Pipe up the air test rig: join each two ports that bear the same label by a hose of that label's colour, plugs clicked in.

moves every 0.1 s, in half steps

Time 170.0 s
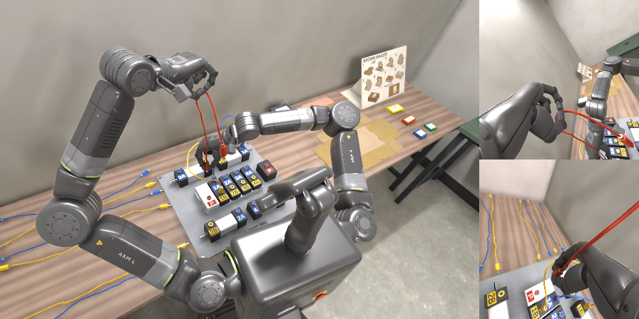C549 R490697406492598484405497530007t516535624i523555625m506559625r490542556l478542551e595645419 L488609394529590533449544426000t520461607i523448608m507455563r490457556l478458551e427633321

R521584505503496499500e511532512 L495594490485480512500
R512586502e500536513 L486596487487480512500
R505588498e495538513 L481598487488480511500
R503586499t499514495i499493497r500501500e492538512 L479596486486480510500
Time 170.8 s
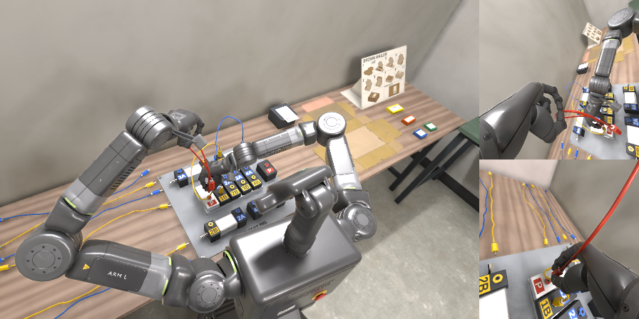C549 R492731407493599485404498529007t516535624i524555625m506559625r490543556l478542551e593661424 L479648389509597521467522408000t520461607i523448608m507455563r490457556l478458551e419643308

R504538499 L492544493494492506500e494512487
R503526499 L496530494494492504500
R503516499 L499516496
hold
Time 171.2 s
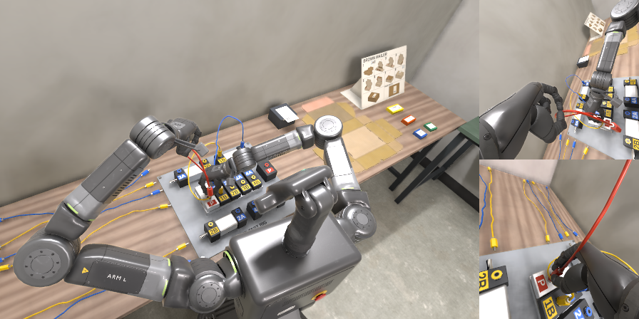C549 R492737407493599485404497529007t516535624i524555625m506559625r490543556l478542551e593665424 L477654388506598518471519406000t520461607i523448608m507455563r490457556l478458551e418645306

hold
hold
hold
hold
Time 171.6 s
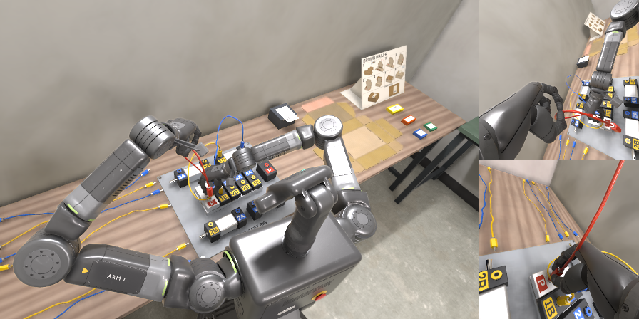C549 R492737407493599485404497529007t516535624i524555625m506559625r490543556l478542551e592665424 L477654388506598518471519406000t520461607i523448608m507455563r490457556l478458551e418645306

R502498501 L504498501
hold
R502498501
hold
